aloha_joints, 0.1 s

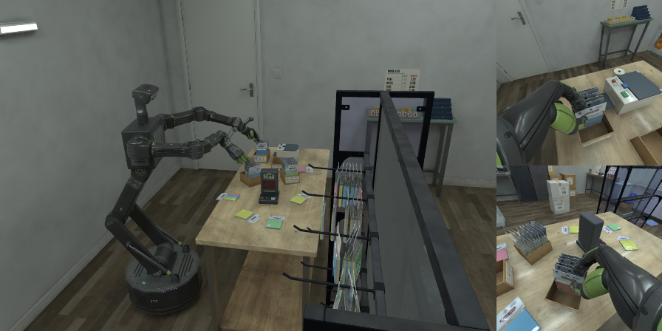R joints 85 -3 -93 70 39 -91 143, 614 71 151, 45 29 -85, 54 -84 0, 18, tips 14 30 125, 23 63 126, 6 64 125, -10 41 66, -21 39 60. L joints 91 49 -100 73 46 -69 128, 670 437 151, 51 -8 -85, -15 -99 0, 19, tips 15 -30 124, 24 -63 125, 6 -64 125, -10 -40 66, -21 -39 60. Torso joints 450. Base. Camera 808 -2112 1091, -7 91 -40, 100 6 -4
[1.580, 0.851, -1.745, 1.266, 0.795, -1.211, 2.242, 0.20, 0.015, -0.030, 0.124, 0.024, -0.063, 0.125, 0.006, -0.064, 0.125, -0.010, -0.040, 0.066, -0.021, -0.039, 0.060, 1.487, -0.053, -1.620, 1.230, 0.677, -1.593, 2.498, 0.19, 0.014, 0.030, 0.125, 0.023, 0.063, 0.126, 0.006, 0.064, 0.125, -0.010, 0.041, 0.066, -0.021, 0.039, 0.060, 0.450, 0.000, 0.000, 0.000]

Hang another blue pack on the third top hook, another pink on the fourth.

[1.565, 0.847, -1.772, 1.246, 0.791, -1.173, 2.261, 0.20, 0.015, -0.029, 0.124, 0.024, -0.064, 0.125, 0.007, -0.064, 0.125, -0.010, -0.040, 0.066, -0.021, -0.039, 0.060, 1.444, -0.042, -1.607, 1.226, 0.629, -1.581, 2.493, 0.19, 0.014, 0.030, 0.125, 0.023, 0.063, 0.126, 0.006, 0.064, 0.125, -0.010, 0.041, 0.066, -0.021, 0.039, 0.060, 0.451, 0.000, 0.000, 0.000]
